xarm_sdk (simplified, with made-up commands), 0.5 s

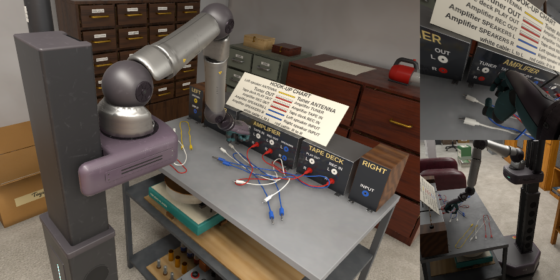R 643 141 51, 25 19 -95, 93 -32 19, 9, tips 18 30 107, 18 64 108, 6 44 74, -10 40 66, -22 39 60. Base. Camera -328 -666 697, 63 63 -46, 73 -68 6
arm.set_servo_cartesian([643.3, 140.8, 50.7, 168.9, -14.8, 74.0])
arm.set_gripper_position(78)
arm.move_thumb(17.6, 30.2, 106.6)
arm.move_index(17.7, 64.4, 108.0)
arm.move_middle(6.3, 43.6, 74.2)
arm.move_ring(-9.8, 40.2, 66.0)
arm.move_little(-21.6, 39.0, 59.7)
base.move(0.0, 0.0, 0.0)

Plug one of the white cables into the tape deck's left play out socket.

arm.set_servo_cartesian([655.4, 175.3, 3.8, 168.5, -14.8, 72.8])
arm.set_gripper_position(102)
arm.move_thumb(17.6, 27.9, 106.6)
arm.move_index(17.7, 65.1, 108.0)
arm.move_middle(6.3, 43.9, 73.7)
arm.move_ring(-9.9, 40.2, 66.1)
arm.move_little(-21.1, 39.0, 59.0)
